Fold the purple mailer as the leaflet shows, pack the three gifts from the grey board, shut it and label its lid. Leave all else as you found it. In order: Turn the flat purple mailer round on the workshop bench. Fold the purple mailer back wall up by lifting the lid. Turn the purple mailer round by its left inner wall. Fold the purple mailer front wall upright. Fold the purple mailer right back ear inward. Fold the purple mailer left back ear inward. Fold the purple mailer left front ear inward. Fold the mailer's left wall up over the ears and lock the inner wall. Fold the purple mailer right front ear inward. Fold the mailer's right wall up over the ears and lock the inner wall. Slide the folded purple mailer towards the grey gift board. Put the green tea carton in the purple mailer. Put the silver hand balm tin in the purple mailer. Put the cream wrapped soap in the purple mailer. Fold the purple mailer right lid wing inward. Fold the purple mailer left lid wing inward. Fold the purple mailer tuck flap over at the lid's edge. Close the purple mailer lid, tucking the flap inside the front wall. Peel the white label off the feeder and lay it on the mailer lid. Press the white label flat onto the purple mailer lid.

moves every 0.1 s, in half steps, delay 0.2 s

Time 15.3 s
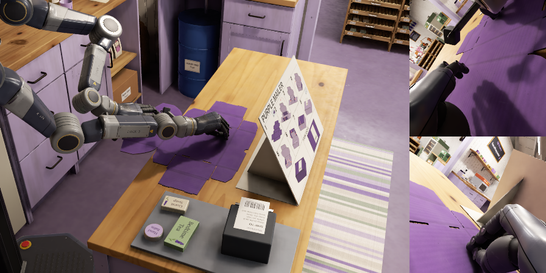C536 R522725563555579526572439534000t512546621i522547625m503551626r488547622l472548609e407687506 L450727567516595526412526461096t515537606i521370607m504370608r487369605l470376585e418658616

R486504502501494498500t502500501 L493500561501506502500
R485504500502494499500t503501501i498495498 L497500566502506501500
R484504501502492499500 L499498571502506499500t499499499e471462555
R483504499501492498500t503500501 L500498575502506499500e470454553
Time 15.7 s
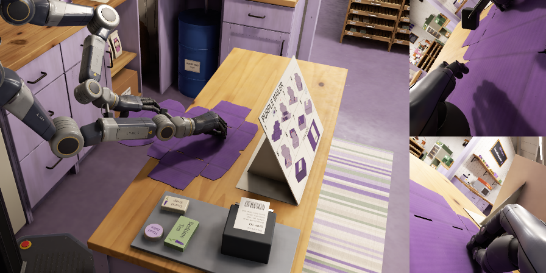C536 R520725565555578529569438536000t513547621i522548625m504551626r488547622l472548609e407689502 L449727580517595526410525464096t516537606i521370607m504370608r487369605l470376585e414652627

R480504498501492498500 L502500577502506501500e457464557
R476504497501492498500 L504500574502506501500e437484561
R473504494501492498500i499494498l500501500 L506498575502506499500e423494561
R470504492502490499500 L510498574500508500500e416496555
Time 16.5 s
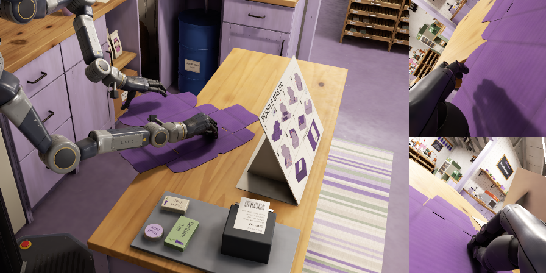C536 R511725564554575538562434543000t512548621i521550625m504552626r488547622l472550609e407692486 L452727614519595525407526473096t514536606i521370607m504370608r487369604l470376585e387642653

R464504492502490499500 L530496570489504493500e458488513
R464506492503490497500 L535496567489502493500t500500501e475488508
R464504492503490497500l501499500 L540496561489502493500e485492505
R464504492502490499500 L542498556489504493500e494498502
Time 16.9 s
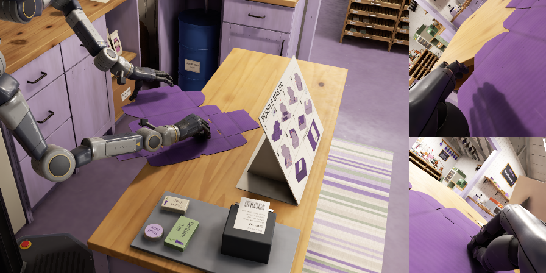C536 R504725563553573542557432546000t512548621i521549625m503552626r488548622l472550609e405693477 L457726630524596517408528474096t515537606i521370607m504370608r487369604l470376585e371640658

R466504492502490499500 L545496551491502490500t499499500e498510499
R470504490501490498500 L549492546494498487500t500499500e500528494
R476504491501490498500 L554490540497494484500t499499500e503538491
R478504490502490499500 L554490534499494484500t501499500e511540488
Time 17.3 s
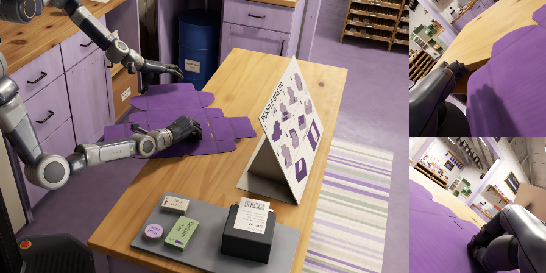C536 R497725561551571548552430549000t512548621i521549625m503552626r488547622l473549609e403693470 L467726643529595509409531473096t515537606i521370607m504370608r487369604l470376585e370639658

R480504489502492499500 L555490529499494484500e514544485
R482504489502492499500 L556490525498494486500e516546483
R483504491502492499500 L554490519498494486500e521544479
R487504491502492499500 L552490513500494485500
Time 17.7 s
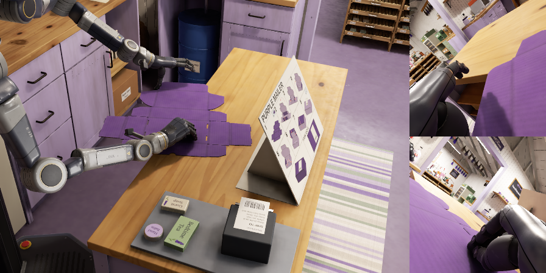C536 R493725560549569552548428551000t512548621i521549625m503552626r488547622l473549609e403692465 L480724652540591508414540469096t515536606i521370607m504370608r487369604l470376585e371647656

R487504491501492498500 L550490508500496487500
R487504491502494499500 L548492506501496489500t500500501
R489504491500494500500 L543492504501496489500
R489504493500494500500t504499501 L538492501501496489500
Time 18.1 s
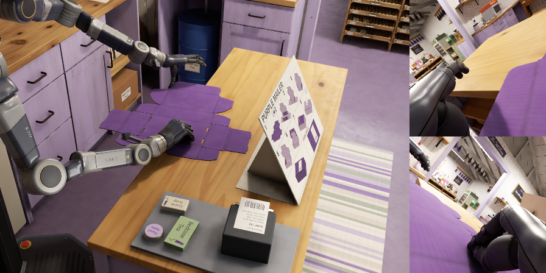C536 R490725558547568556543426552000t512548621i521549625m503552626r488547622l473549609e404690461 L492722656548588509419547465096t515536606i521370607m504370608r487369604l470376585e376656651

L525494501
R495504497500498500500
L501496498499498498500
Lt500501499
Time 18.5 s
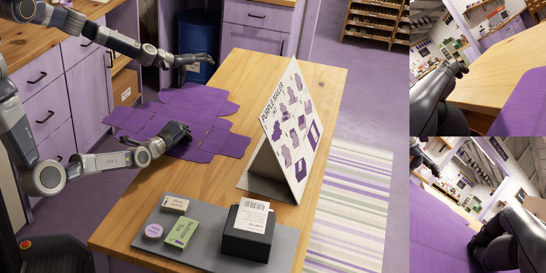C536 R488725557546567559541426553000t512548621i521549625m503552626r488547622l473549609e404689459 L501721657553584510423552463096t515536607i521370607m504370608r487369604l470376585e381662647

hold
hold
Le495522489
Lt500499500e488538481
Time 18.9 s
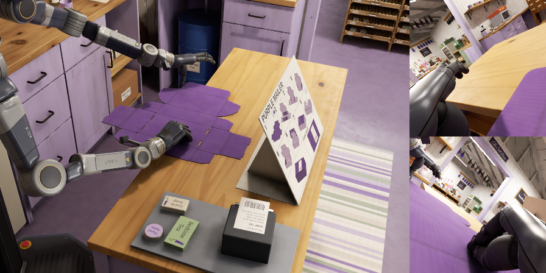C536 R488725557545567559541425553000t512548621i521549625m503553626r488547622l473549609e405689459 L501721657553584510424553462096t515537606i521370607m504370608r487369604l470376585e381663646

Lt500499501e490536480
Le494532479
Le495530478
Le495528478
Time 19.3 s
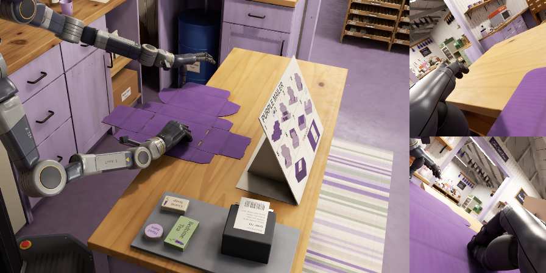C536 R488725557545567559541425553000t512548621i521549625m503553626r488547622l473549609e405689459 L501721657553584510424553463096t515536606i521370607m504370608r487369604l470376585e379669643

Le497526478
Le500524479
Lt501500500e500522479
Le500520479
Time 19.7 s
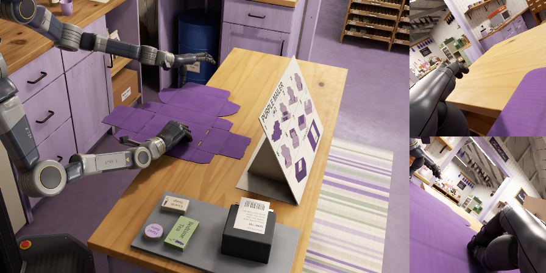C536 R488725557545567559541425553000t512548621i521549625m503553626r488547622l473549609e405689458 L501721657553584510424553462096t514536606i521370607m504370608r487369604l470376585e377675639

Le502520479
Le501520477
Le503518476
Lt501500499e504516478
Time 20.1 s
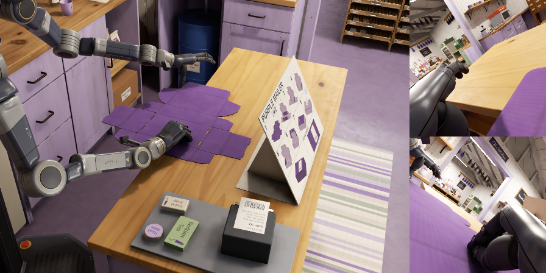C536 R488725557545567559541425553000t512548621i521549625m503553626r488547622l473549609e405689458 L501721657553584510424553462096t515536606i521370607m504370608r487369604l470376585e377679635

Le506516477
Le505518475
Le507516475
Lt500500501e506516473
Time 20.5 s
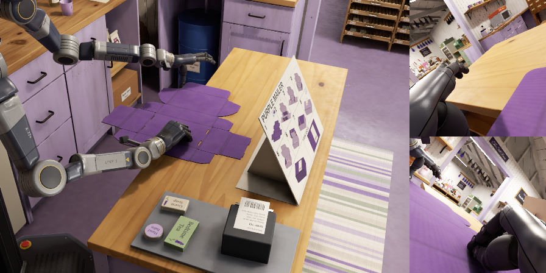C536 R488725557545567559541425553000t512548621i521549625m503553626r488547622l473549609e405689459 L501721657553584510424553462096t515536605i521370607m504370608r487369604l470376585e377683630

Le508516472
Le510514472
Le512512469
Le512512469
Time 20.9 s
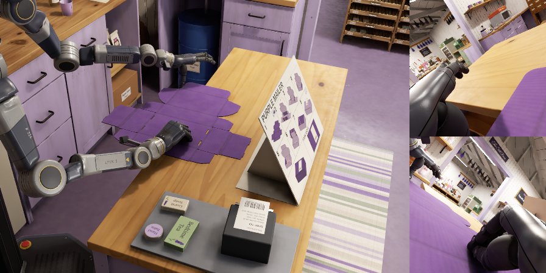C536 R488725557545567559541425553000t512548621i521549625m503553626r488547622l473549609e405689459 L501721657553584510424553462096t515536606i521370607m504370608r487369604l470376585e378687624

L498498501e513512469
Le515512468
Le515508468
L482494503499504498500e497508484
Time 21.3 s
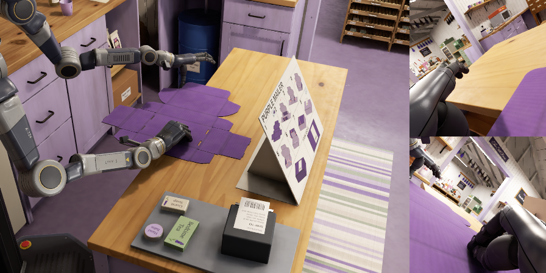C536 R488725557545567559541425553000t512548621i521549625m503553626r488547622l473549609e405689459 L501721657553584510424553462096t515536606i521370607m504370608r487369604l470376585e380690617

L450486513495512497500e464510507
L423480523488518495500e450512509
L405480512479514494500
L389488494469504495500
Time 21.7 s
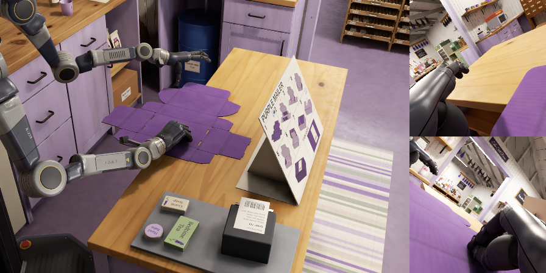C536 R488725557545567559541425553000t512548621i521549625m503553626r488547622l473549609e405689459 L494719659555584504422552465096t515536606i521370607m504370608r487369604l470376585e378692614

L380496476454492499500
L376498463443482505500
L382500456438476509500
L394502453436474509500
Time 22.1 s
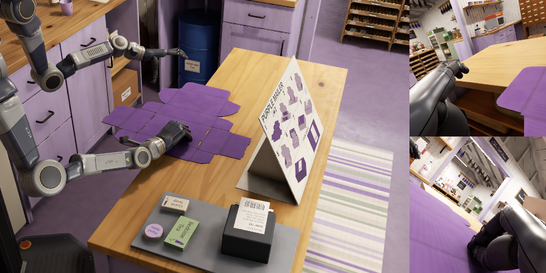C536 R488725557545567559541425553000t512548621i521549625m503553626r488547622l473549609e405689459 L470717656557580482424543451096t515536606i521370607m504370608r487369604l470376585e364698605

L405502449436474511500
R498504499497502503500 L415504447436476511500
R498506499495502504500 L432504450437482507500
R498506499495500504500 L452506454439488500500
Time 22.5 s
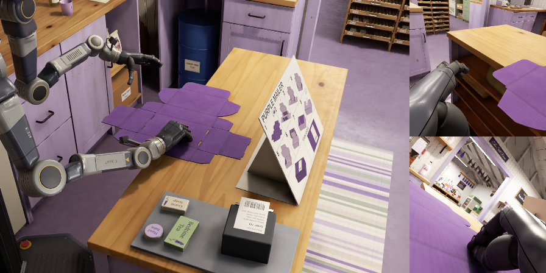C536 R488725557545567559541426553000t512548621i521549625m503553626r488547622l473549609e405689459 L448716644559569458435509424096t515536606i521370607m504370608r487369604l470376585e356701587

R498506501493500504500 L467510460441496491500
R500508500493500504500 L476516463442504482500
R499510498495500504500 L482518468444510473500
R499510498495500506500 L487520472444512467500
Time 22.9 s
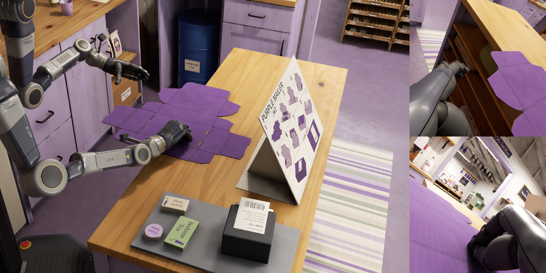C536 R488725557544570556543429555000t512549621i521549625m503553627r488547622l473549609e406688458 L438717633564541436440475424096t515536606i521370607m504370608r487369604l470376585e354701578

R499510498495500506500 L491520476443510465500
L492520475445508464500
R498512499 L505522469447506470500
L526524461445504479500
